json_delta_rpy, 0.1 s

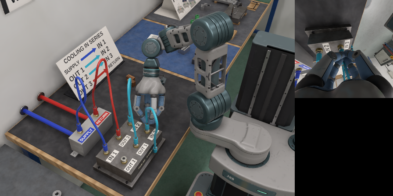R 148 -357 983, 49 23 -84, 59 62 52, 1, tips 0 -6 160, 12 0 161, 0 14 157, -15 0 157. Base. Camera 836 32 1833, -63 -36 -69, -50 87 0

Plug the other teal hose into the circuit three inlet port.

{"arm": {"grip": 0.00, "thumb": {"thumb_x": 0.0, "thumb_y": -3.2, "thumb_z": 1.7}, "index": {"index_x": 2.6, "index_y": 0.0, "index_z": 1.2}, "middle": {"middle_x": 0.0, "middle_y": 1.6, "middle_z": 0.7}, "ring": {"ring_x": -1.0, "ring_y": 0.0, "ring_z": 0.5}}}
